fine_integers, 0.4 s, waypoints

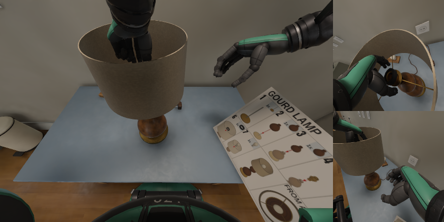R 418 -177 347, -34 47 -81, 82 57 -1, 47, tips 15 16 124, 21 78 125, 4 78 125, -13 78 122, -27 80 110. L 422 67 372, 0 -1 -100, -87 -49 1, 72, tips 15 -3 124, 24 -90 125, 7 -91 125, -10 -40 66, -21 -39 60. Base. Head 0 45. Camera 142 0 550, 60 0 -80, 0 -100 0
41816,-17694,34691,-11879,-22727,-3682,4693,1467,1566,12429,2111,7762,12533,376,7757,12507,-1263,7789,12167,-2713,8026,10961,42235,6719,37248,26971,-15851,31,7215,1473,-335,12431,2401,-9044,12542,653,-9057,12495,-968,-4042,6621,-2137,-3882,5963,0,0,0,13,7846

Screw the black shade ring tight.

41825,-17685,34719,-11881,-22727,-3693,4735,1451,1545,12391,2115,7757,12535,379,7761,12504,-1245,7786,12137,-2744,8069,10897,42216,6692,37265,30361,-7948,42,7260,1457,-344,12433,2355,-9029,12552,649,-9081,12490,-971,-4055,6623,-2118,-3879,5965,-3,9,3,19,7838
